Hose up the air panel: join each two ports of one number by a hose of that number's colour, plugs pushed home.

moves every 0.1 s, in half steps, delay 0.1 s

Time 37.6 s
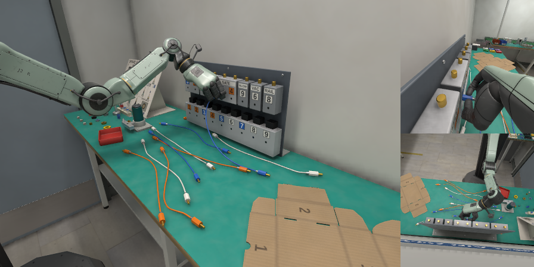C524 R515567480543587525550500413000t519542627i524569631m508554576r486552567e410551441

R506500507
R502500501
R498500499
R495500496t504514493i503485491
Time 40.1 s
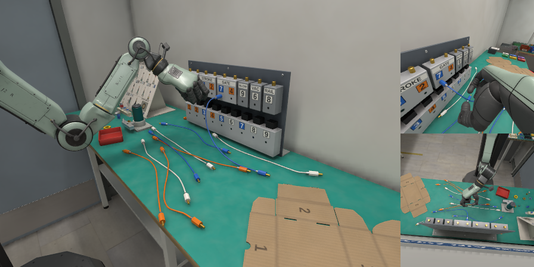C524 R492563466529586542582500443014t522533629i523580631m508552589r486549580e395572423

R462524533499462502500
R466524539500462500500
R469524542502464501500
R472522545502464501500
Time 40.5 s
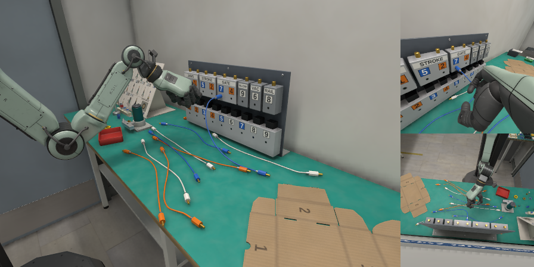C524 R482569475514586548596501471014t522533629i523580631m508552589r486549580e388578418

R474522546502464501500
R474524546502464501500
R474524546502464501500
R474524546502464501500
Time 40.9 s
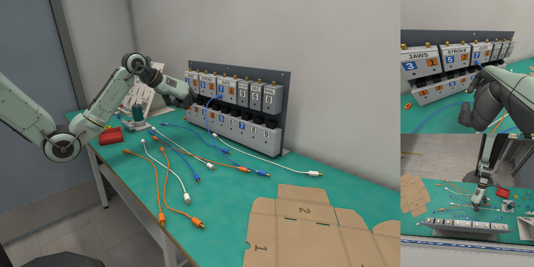C524 R476574485502586550600501495014t522533629i523580631m508552589r486549580e387579417

R474524548502464501500
R476524549502464501500
R476524549502464501500
R474522548504464501500
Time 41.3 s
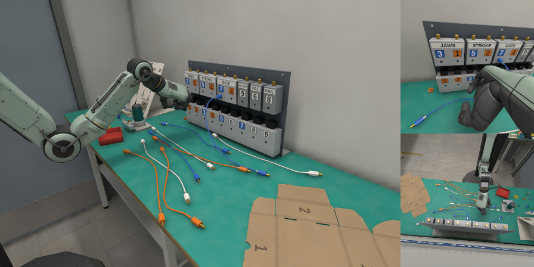C524 R469580496486586549596501526014t522533629i523580631m508552589r486549580e387578417

R474522548502464501500
R474524548502464501500
R474524548502464501500
R476522549502464501500
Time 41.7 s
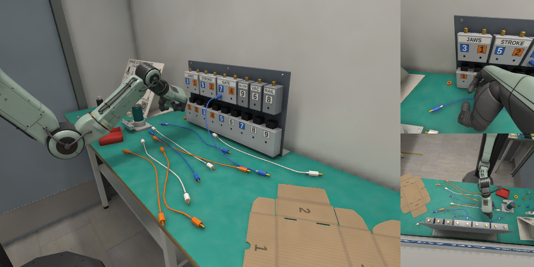C524 R462585507472585544585501552014t522533629i523580631m508552589r486549580e390576420

R475524550502464501500
R473524550502464501500
R474526548502464501500
R474528546503464499500
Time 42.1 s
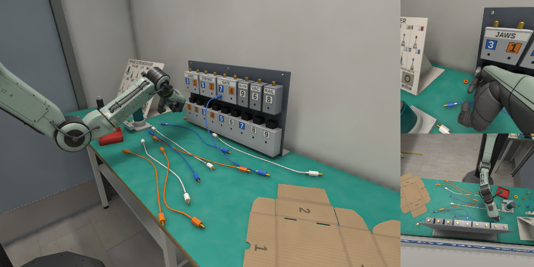C524 R456589516462585536570501571014t522533629i523580631m508552589r486549580e393573423

R475532544501466498500
R478536541500466500500
R482538536502468501500
R488538526502476501500
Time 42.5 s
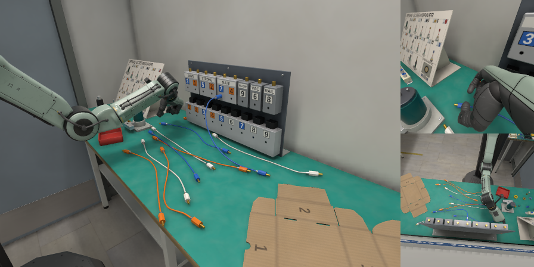C524 R450598526453585524546500589014t522533629i523580631m508552589r486549580e400566431

R492536516500488500500
R495524507500496500500
R497510501
hold
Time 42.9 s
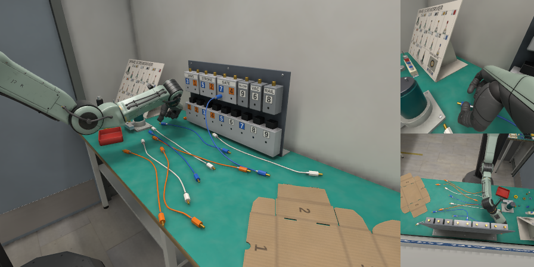C524 R449603528451585521540500592014t522533629i523580631m508552589r486549580e401564433

R500500500
hold
R500508500t500504500i500496500
R500520500500498500500t500505500i500495500
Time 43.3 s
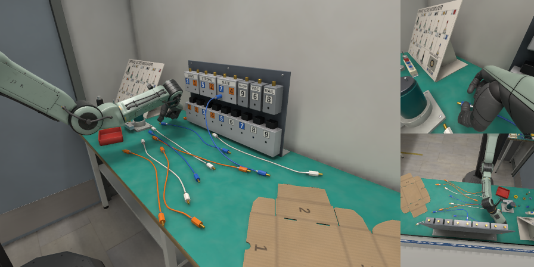C524 R449604528451585522540500592014t522533629i523580631m508552589r486549580e401564433

R500530500
R502532501501498498500i501496500
R500528500i500498500
R500520500t500501500
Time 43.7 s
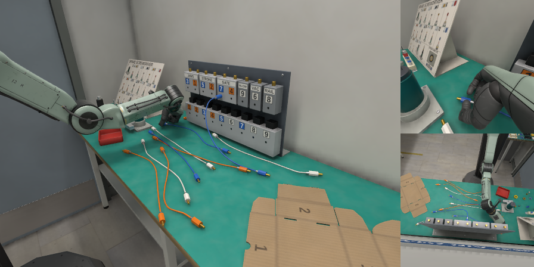C524 R449611528452585521539499592006t523538629i524574631m508552589r486549580e401563434

R498512499t500499499i500498499
R500506500t500502498i501495498m500500498r500500498
Rt500505498i501492497m500500496r500500496
Rt500506498i501493497
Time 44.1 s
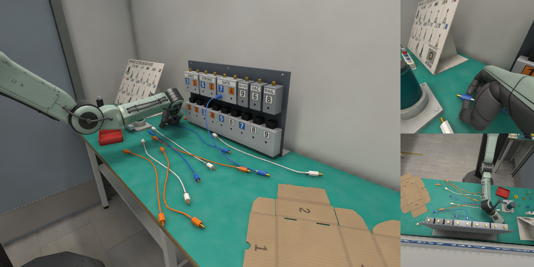C524 R449612528452585521539499592003t523539627i524570629m508552587r486549578e401563434

Ri501495498m500500496r500500496
Rt500506498i501494498m500500496r500500497
R498490499499502502500t500506498m500500496r500500497
R498470499t500506498m500500496r500501497
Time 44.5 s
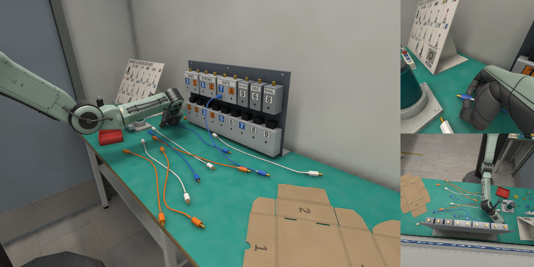C524 R449612528452585521539499592001t523541627i525569629m508552583r486549574e401563434

R496454500500510500500t501506498i501494498m500500496r500501497
R491446501499522497500t501503499i501497499r500501497
R485444501500530496500m500501497r500501497
R478444501500536496500t501504498i501496498r500501497
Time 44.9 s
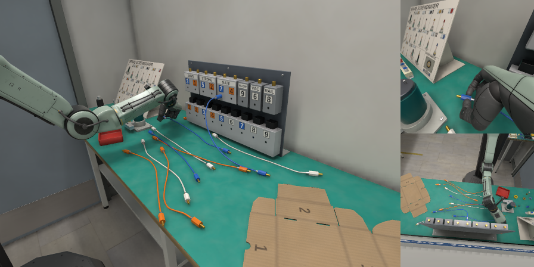C524 R448602528455586526549499587001t522540628i525569630m508552578r486550571e397567432

R473448503499538497500t500505498i500495498m500501498
R466452505501538498500t500506498i500494497m500501499r500501498
R464454504501538496500t501507498i501493497m500501499
R460456504500536496500t501507497
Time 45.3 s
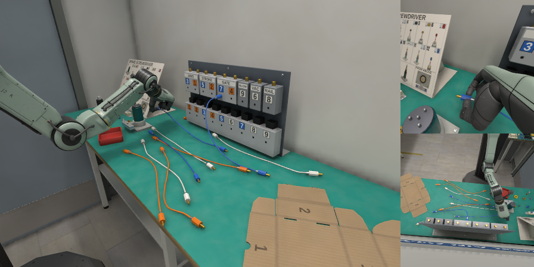C524 R442591529467587538573498569002t522541628i524569630m508554576r486551568e386575428

R457456505499536497500t501508497i501492497
R457458507499538497500
R457458507500538496500
R457456507500538496500
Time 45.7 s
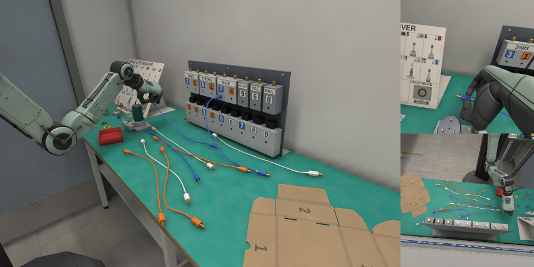C524 R433581531482587545589495545001t522541628i524568631m508554576r486551567e376579428

R462456505499538497500
R470454500499536497500
R486454493497536497500
R511464483497538497500
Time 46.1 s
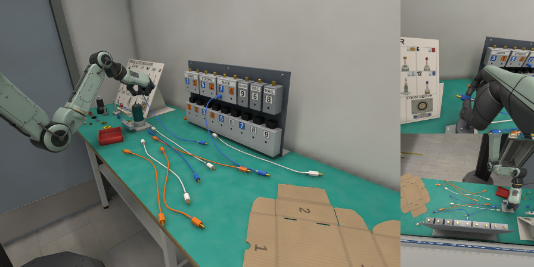C524 R427571531498587549598493518001t522541628i524568631m508554576r486551567e369579433

R532478476499538497500
R545490472499538497500
R548496473498538495500
R548500475498538495500
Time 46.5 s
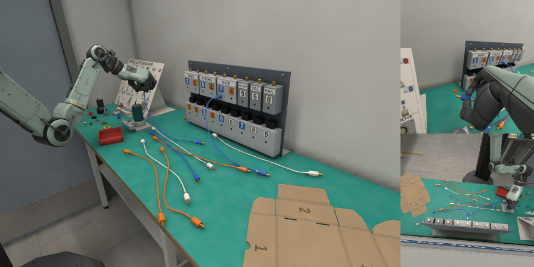C524 R435566525514587547599490488001t522541628i524568631m508554576r486551567e368577438

R547502477497538497500
R548502475497538497500
R550502476500538496500
R550502476500538496500t501506498i501494497
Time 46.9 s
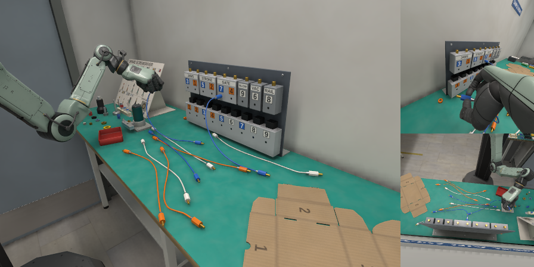C524 R447566519531587539589487457001t522541628i524568631m508554576r486551567e371573443

R549500478498538495500
R550500480498538495500t501504499i501496498
R551500485500538496500
R553500490499538497500m500500501r500500501
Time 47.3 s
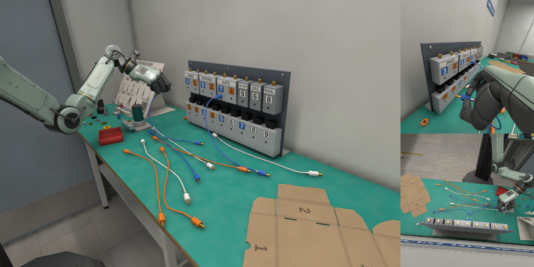C524 R458566514542586529575484436002t522540629i525568631m508554576r486551567e374569447

R552500502499536497500
R547500517500532496500t501506497i501495497
R541500528501528496500t501507497
R536498528501518498500i501494497m500500499
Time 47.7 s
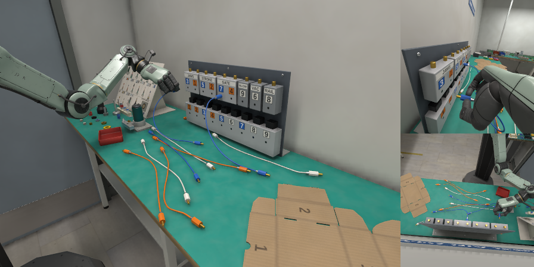C524 R470567516551584515553483417002t522540629i525568631m508554577r486552568e383555459

R531498526500508500500t501508497i501493496r500500499
R520500516t501509496i501492496
hold
R500500500t501507497i501493497
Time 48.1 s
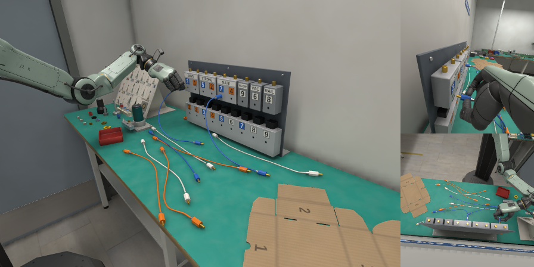C524 R475567520552585513550483415001t522541629i524568630m508554576r486552567e386548463

Rt501505498i501496498
Rt501504498
R503502503501496498500t501505498i501495497
R507502505501494498500
